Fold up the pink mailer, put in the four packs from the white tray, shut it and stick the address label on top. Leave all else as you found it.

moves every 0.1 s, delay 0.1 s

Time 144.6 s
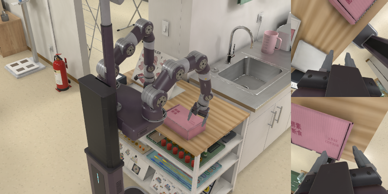C535 R578820652483598508596518478078e564701629 L499808712500600501451501413045e493683701

R511491492499471494496 L477487540499524501500
R508493494500477495500 L478492531502515499500
R506495495500483496500 L478498521505505498500
R505495496500486497500 L480499516506501497500
R505495496500487497500 L481499516506500496500
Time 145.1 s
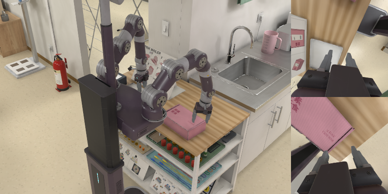C535 R582817649489599503598510515074e563698628 L488806726504600506436507423045e480680710

R505496496500487497496 L480499517507500497500
R505496496500485497500 L476499519508500498500
R506495496500484497500 L473500520509500498500
R506494495500484497500 L474501518509499498500
R504496496500488497500 L481500512506499499500
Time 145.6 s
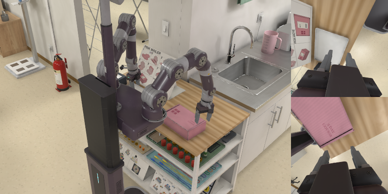C535 R585814647495600500590505543070e563696627 L475806735509598520438521425045e469681716

L491500505
R501499499 L498499501501500501500
R502499499500498500496 L497499502502500501500
R505496496500488498500 L482500513507500500500
R508493494500478496500 L466501524512500500500
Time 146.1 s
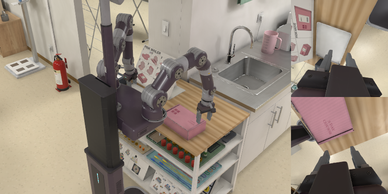C535 R587814646496600500586503552066e563695627 L471806739508596525437525426045e465682718

R505494495501483496500 L465500524512499501500
R501497498500493498500 L473500518509499502500
L479500515507499502500
R501500499 L481500515507499502500
L477500517509499503500
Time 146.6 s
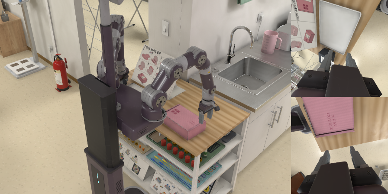C535 R589812646500600499576500565066e562694626 L456807750506591541437535431045e453686723

L466500524512499504500
L457501531515498506500
L454501534516498507500
L457501533514499505500
L470504527509502495500
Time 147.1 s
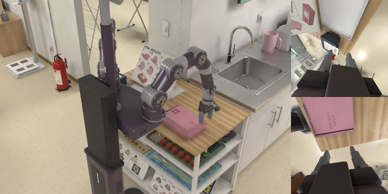C535 R589812646500600499576500565066e562694626 L433808768498577563435547440045e437694728

L480507521504506486500
L483508519502509482500
L482509519501510480500
L482510519501510479500
L482510519501510478500
